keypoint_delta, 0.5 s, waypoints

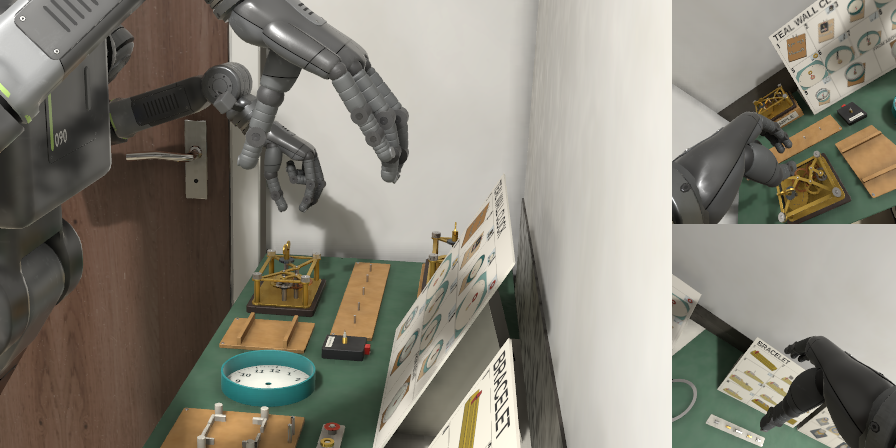R -9 186 817, 0 100 0, 99 0 -14, 96, tips 15 -12 123, 21 106 124, 4 106 125, -13 107 122, -28 104 102. L -60 444 1617, 5 99 -13, -99 7 12, 19, tips 16 -30 124, 23 -64 126, 6 -64 125, -10 -40 66, -21 -39 58. Base. Camera 621, 1 28 96, 100 -2 0

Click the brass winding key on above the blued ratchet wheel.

R499500500500500499500500499t500500500 L503499472507500498498500499t500500500i499500500m500500500r500500500l500500501 B500500500
